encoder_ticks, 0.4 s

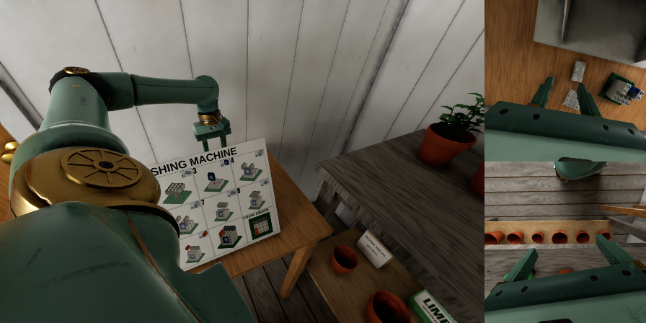R joints 109 53 -94 118 -119 110 -151, 430 -227 1017, 0 0 -100, 0 100 0, 110. L joints 64 93 -71 90 131 -92 100, 358 551 903, -4 -21 -98, -98 21 -1, 46. Torso joints 306. Base. Head 55 42. Camera 127 69 1348, 43 61 -67, 82 -57 0
3283,2655,975,3390,700,3302,327,110,2773,3101,1239,3076,3538,1000,3183,46,306,0,0,2048,2673,2525

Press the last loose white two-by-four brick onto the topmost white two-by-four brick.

3283,2655,974,3390,699,3302,327,110,2683,3114,1140,3066,3520,1214,3022,46,306,0,0,2048,2672,2525
